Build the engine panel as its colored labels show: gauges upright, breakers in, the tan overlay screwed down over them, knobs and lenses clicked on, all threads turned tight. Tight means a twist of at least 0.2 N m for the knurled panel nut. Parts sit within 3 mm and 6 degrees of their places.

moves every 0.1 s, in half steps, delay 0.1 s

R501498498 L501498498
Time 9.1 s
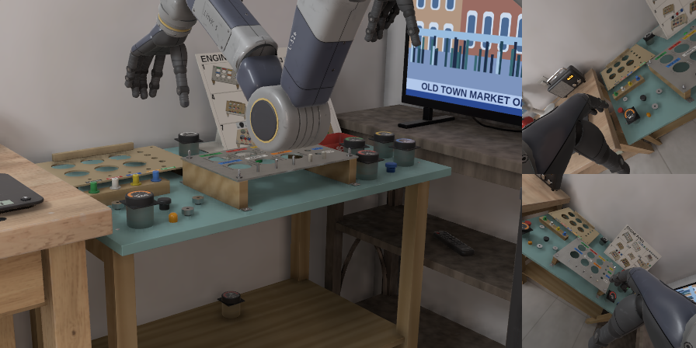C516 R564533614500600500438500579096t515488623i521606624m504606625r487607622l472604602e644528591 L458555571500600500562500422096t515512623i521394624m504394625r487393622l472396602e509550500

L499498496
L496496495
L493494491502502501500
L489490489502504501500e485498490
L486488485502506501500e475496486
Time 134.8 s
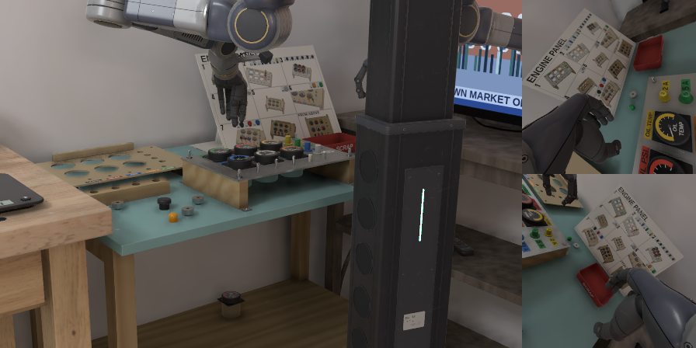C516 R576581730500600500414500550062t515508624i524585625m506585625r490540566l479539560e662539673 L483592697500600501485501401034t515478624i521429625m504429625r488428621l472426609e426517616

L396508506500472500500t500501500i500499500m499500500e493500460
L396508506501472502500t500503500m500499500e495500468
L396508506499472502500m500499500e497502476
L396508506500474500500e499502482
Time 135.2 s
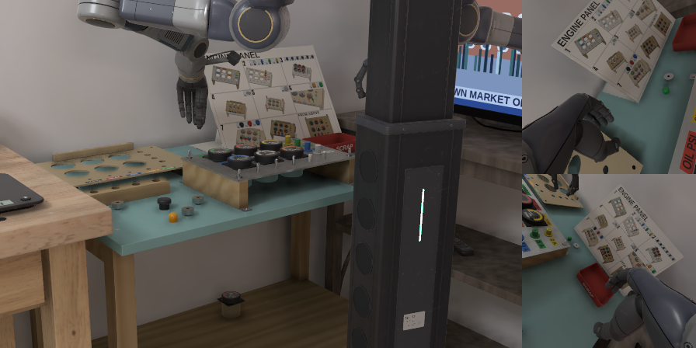C516 R576581730500600500414500550062t515508624i524585625m506585625r490540566l479539560e662539673 L462593698501600501504501400030t515475624i521431625m504429625r488428621l472426609e425516606

L396506506500474500500
L396506506500474500500
L398508505500476500500e499508496
L396508506500476500500e500508506
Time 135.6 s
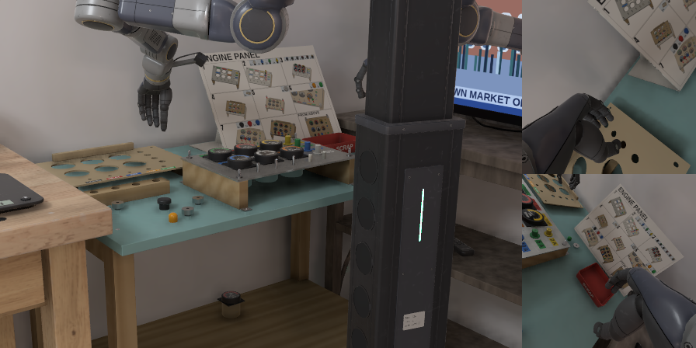C516 R576581730500600500414500550062t515508624i524585625m506585625r490540566l479539560e662539673 L436595700500600501527500404034t515478624i521428625m504429625r488428621l472426609e425517602

L396508508501476502500e499516511
L398510507501478502500e499522511
L400514505500482500500e500522521
L410518504500484500500e500528523
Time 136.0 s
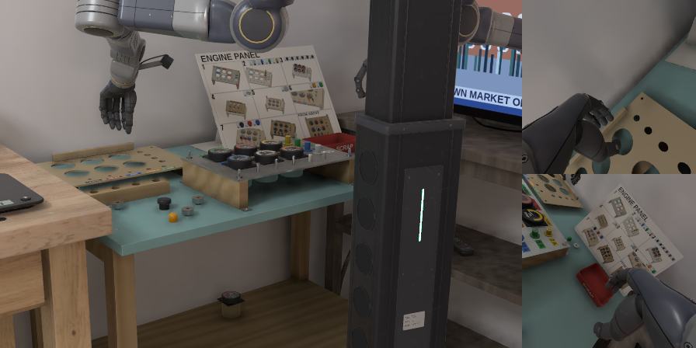C516 R576581730500600500414500550062t515508624i524585625m506585625r490540566l479539560e662539673 L413598702500600500543500410034t515478624i521428625m504429625r488428621l472426609e424521603

L426524504501486502500
L453526503501490502500
L477524500501494502500
L492514500
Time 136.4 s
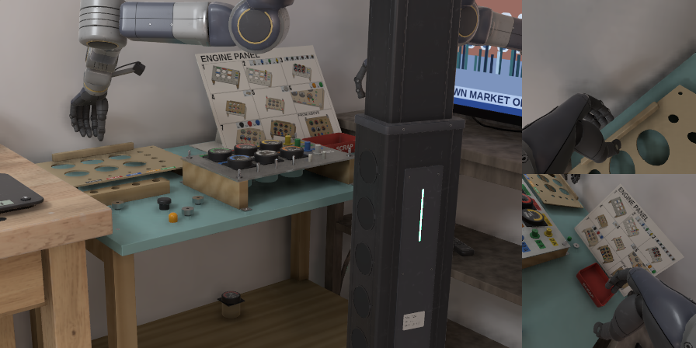C516 R576581730500600500414500550062t515508624i524585625m506585625r490540566l479539560e662539673 L396603703501600500553500415034t515478624i521428625m504429625r488428621l472426609e425527607

hold
hold
hold
hold
hold
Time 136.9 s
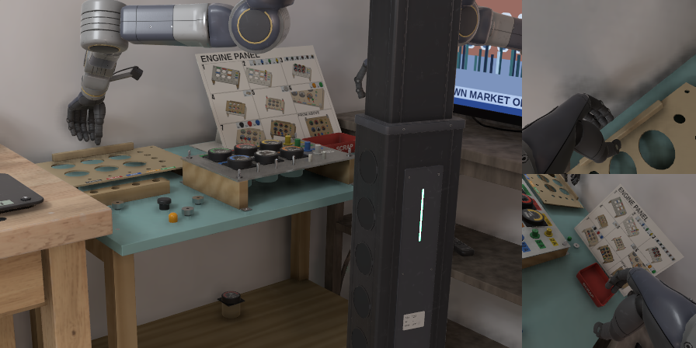C516 R576581730500600500414500550062t515508624i524585625m506585625r490540566l479539560e662539673 L395605704500600500553500415034t515478624i521428625m504429625r488428621l472426609e425528608

L503498497
hold
L503500497
hold
L502498499
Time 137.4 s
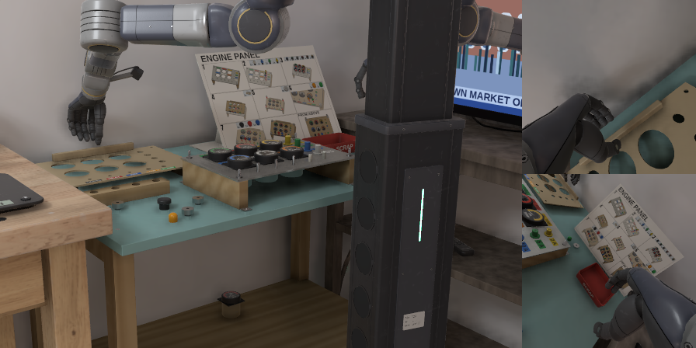C516 R576581730500600500414500550062t515508624i524585625m506585625r490540566l479539560e662539673 L395605703500600500553500415034t515478624i521428625m504429625r488428621l472426609e425528608

hold
L502502499t500498500i500501500r500503500l500504500
L501508498t501490498i500506499m500503499
L501514498t500498500i500502500m500501500
L502516499t500490498i500506499m500503499
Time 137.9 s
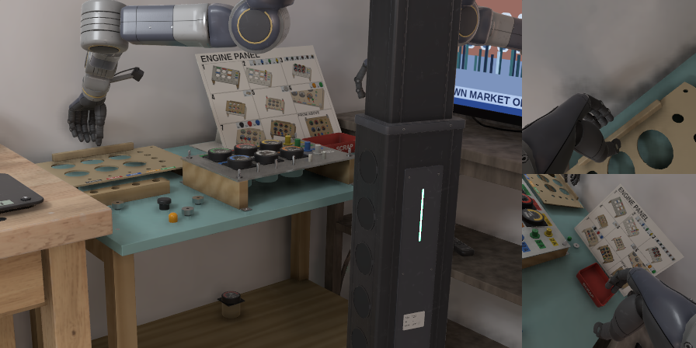C516 R576581730500600500414500550062t515508624i524585625m506585625r490540566l479539560e662539673 L395606703500600500553500415030t515475624i521430625m504429625r488431621l472429609e425529608

L502518499t499503501i500500501m500501500
L499518498500500500500t500496500i500503500
L499516498t500505502i500498501m500500501
L501512498t500503501e501504510
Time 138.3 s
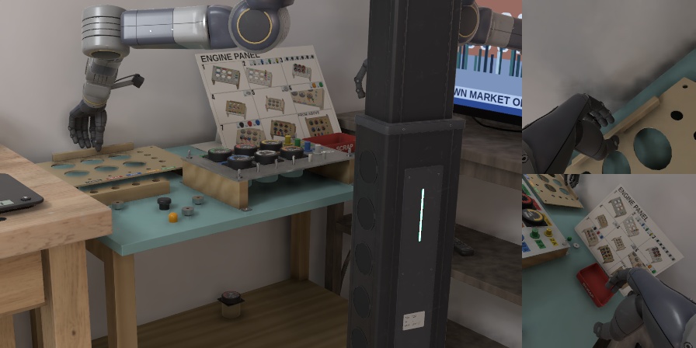C516 R576581730500600500414500550062t515508624i524585625m506585625r490540566l479539560e662539673 L395611704500600500553500415024t515471624i521433625m504431625r488431621l472429609e425532609

L501508498i500498500
L500504500
L502502499
hold
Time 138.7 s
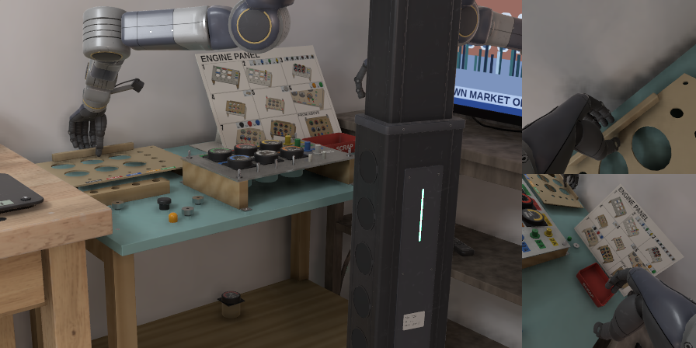C516 R576581730500600500414500550062t515508624i524585625m506585625r490540566l479539560e662539673 L395613704500600500553500415028t515474625i521432626m504431625r488431621l472429609e425532610

hold
Lt500495500i500504500m500504500r500504500l500505500
Lt500494500i500505500m500505500
Lt500494500i500505500m500505500r500505500l500506500
Lt500495500i500506500m500505500r500505500l501506500
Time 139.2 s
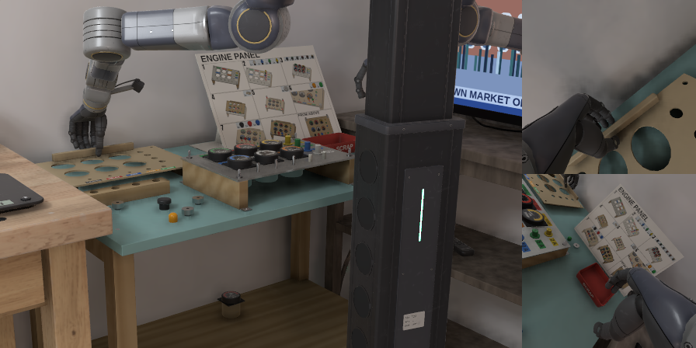C516 R576581730500600500414500550062t515508624i524585625m506585625r490540566l479539560e662539673 L395613704500600500553500415020t515470625i521436626m504435625r488435621l472434610e425532610

Lt500495500i500505500m500505500r500505500l501506500
Lt500495500i500506500m500505500r500505500l500506500
Lt500498500i500506500m500505500r500505500l500506500
L499500498i500501500m500505500r500505500l500506500
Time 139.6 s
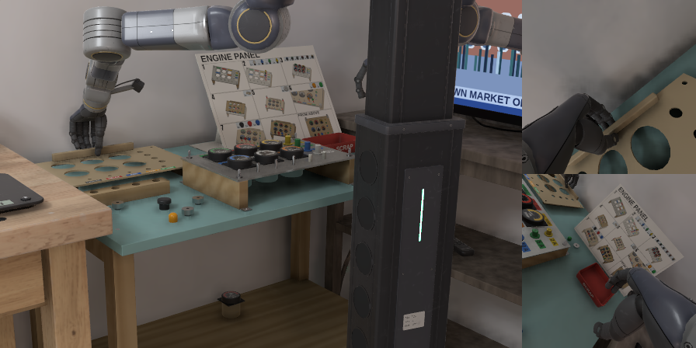C516 R576581730500600500414500550062t515508624i524585625m506585625r490540566l479539560e662539673 L395613704500600500553500415010t515466625i521441626m504441626r488441622l472441610e425532610

Lt500500499m500506500r500505500l500505500
Lt500495499i500504499m500501500r500507500l500504500
Lt501482495i500511497m500503498
Lt503469488i499516494m500505496r500503499
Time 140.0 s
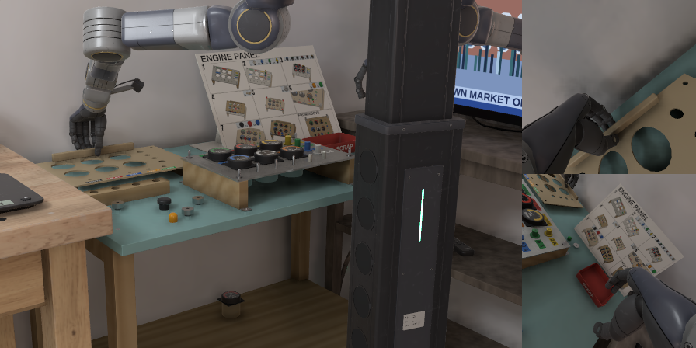C516 R576581730500600500414500550062t515508624i524585625m506585625r490540566l479539560e662539673 L395613704500600500553500415009t515468625i521443626m504444626r487446622l472447610e425532610

Lt505462481i499520491m501509495r501506497
Lr501507497
Lt505463482i501521491r501507497
hold
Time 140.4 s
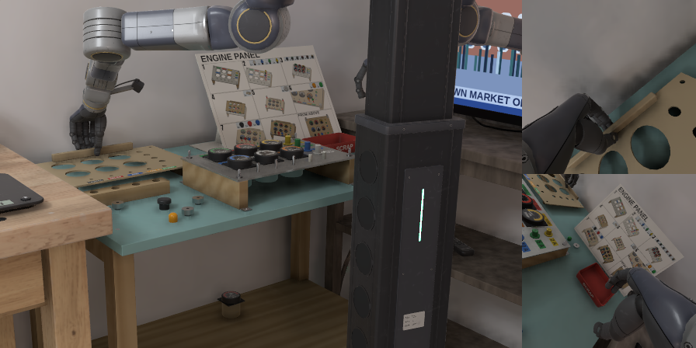C516 R576581730500600500414500550062t515508624i524585625m506585625r490540566l479539560e662539673 L395613703500600500553500415006t515465625i516444625m504444625r487447622l472448610e425532610

hold
Lt504464482i503522490
hold
hold
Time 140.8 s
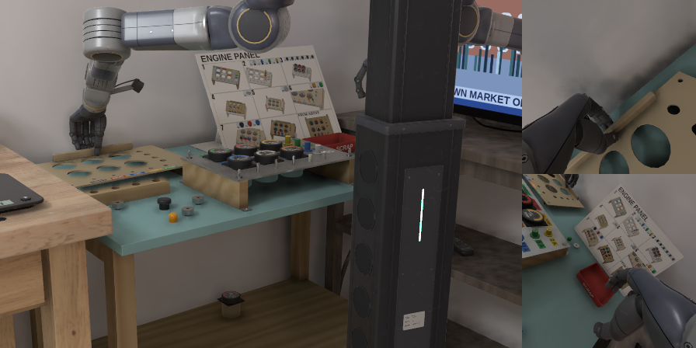C516 R576581730500600500414500550062t515508624i524585625m506585625r490540566l479539560e662539673 L395613703500600500553500415006t515465625i519443626m505444625r487447622l472448610e425532610

L500498500495500497500
L500496500490500492500
L500492500487500491500
L500488500487500491500
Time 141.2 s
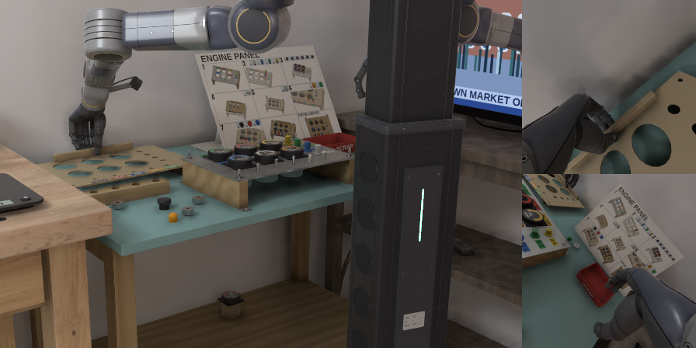C516 R576581730500600500414500550062t515508624i524585625m506585625r490540566l479539560e662539673 L395613703504600495553494415006t516465625i520444626m505445625r487448622l472448610e426533612

L501486502487500491500
L500484500489500491500
L500482500t501463482i500521491m500507497r501504498
L499478498
